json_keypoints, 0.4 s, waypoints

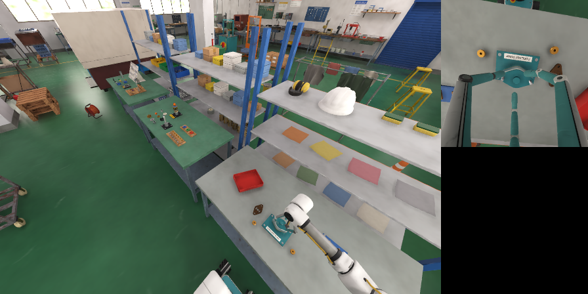R 529 -4 997, 0 0 -100, 43 90 0, 56, tips 0 -32 200, 28 16 200, -34 20 199. Base. Camera 37 53 1986, 50 50 -71, 71 -71 0
{"arm": {"points": [528.8, -4.6, 1116.6, 513.0, -38.6, 996.4, 545.6, 29.9, 996.7], "thumb": [0.0, -31.7, 199.7], "index": [27.6, 15.7, 199.5], "middle": [-34.3, 20.0, 199.3]}, "base": [0.0, 0.0, 0.000]}

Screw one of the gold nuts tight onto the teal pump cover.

{"arm": {"points": [505.3, -79.6, 1103.7, 514.2, -108.4, 983.7, 496.4, -50.6, 983.8], "thumb": [0.0, -28.4, 199.6], "index": [25.0, 14.1, 199.5], "middle": [-27.0, 16.2, 199.4]}}
